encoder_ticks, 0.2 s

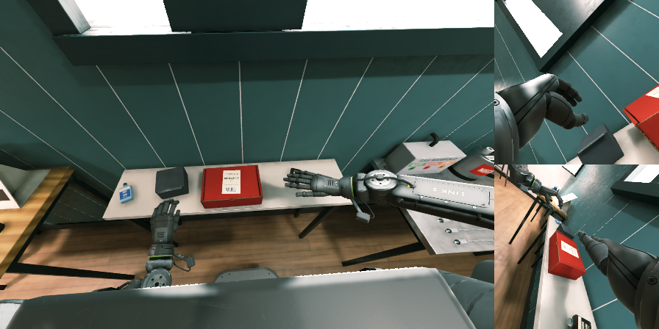R joints 109 85 -147 125 -32 17 88, 358 -214 988, 14 32 -94, 37 86 35, 25, tips 46 87 63, 22 121 81, 3 129 86, -15 121 82, -33 103 71. L joints -29 52 -39 126 84 61 -63, 348 213 972, 87 0 -50, -50 0 -87, 24, tips 13 -21 104, 17 -58 105, 3 -57 105, -10 -58 102, -23 -60 92. Torso joints 829. Base. Head -4 53. Camera 125 -5 1491, 60 -4 -80, -6 -100 0
3287,3013,376,3472,1688,2244,3046,25,46,87,63,22,121,81,3,129,86,-15,121,82,-33,103,71,1716,2636,1607,3485,3002,2741,1330,24,13,-21,104,17,-58,105,3,-57,105,-10,-58,102,-23,-60,92,829,0,0,2048,2007,2654

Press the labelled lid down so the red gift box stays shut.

3196,2942,442,3461,1782,2192,2969,25,46,88,63,22,122,80,3,128,86,-15,121,82,-33,103,71,1759,2587,1597,3458,3014,2711,1303,24,13,-21,104,17,-58,105,3,-57,105,-11,-59,102,-23,-60,92,829,0,0,2048,2006,2653
